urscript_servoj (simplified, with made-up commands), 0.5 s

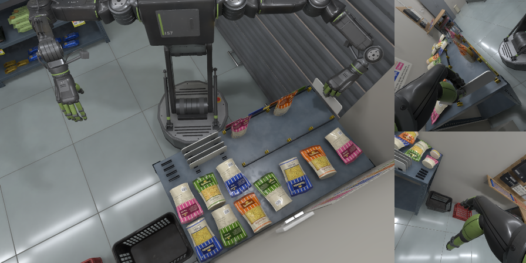R joints 78 93 -62 121 88 -68 19, 401 -379 245, -1 1 -100, 98 19 -1, 96, tips 15 -12 123, 21 106 124, 4 106 125, -13 107 122, -28 104 102. L joints 75 93 -92 54 141 -85 -113, 303 632 104, 10 -1 -99, -43 90 -6, 0, tips 15 -39 125, 24 -53 126, 7 -54 125, -10 -41 61, -21 -40 55. Torso joints 463. Base. Camera 915 100 1170, -39 -4 -92, 1 100 -4
right: servoj([1.3669, 1.6167, -1.0889, 2.1074, 1.5288, -1.1947, 0.3338])
right: rq_move(0)
right: set_thumb([0.015, -0.012, 0.123])
right: set_index([0.021, 0.106, 0.124])
right: set_middle([0.004, 0.106, 0.125])
right: set_ring([-0.013, 0.107, 0.122])
right: set_little([-0.028, 0.104, 0.102])
left: servoj([1.3080, 1.6177, -1.6138, 0.9465, 2.4662, -1.4802, -1.9668])
left: rq_move(255)
left: set_thumb([0.015, -0.039, 0.125])
left: set_index([0.024, -0.053, 0.126])
left: set_middle([0.007, -0.054, 0.125])
left: set_ring([-0.010, -0.041, 0.061])
left: set_little([-0.021, -0.040, 0.055])
set_torso([0.463])
set_base([0.000, 0.000, 0.0000])

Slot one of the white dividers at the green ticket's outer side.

left: servoj([1.2755, 1.6234, -1.6505, 0.9743, 2.5199, -1.4027, -1.9819])
left: set_thumb([0.016, -0.045, 0.123])
left: set_index([0.023, -0.050, 0.125])
left: set_middle([0.006, -0.050, 0.124])
set_base([0.000, 0.000, 0.0003])
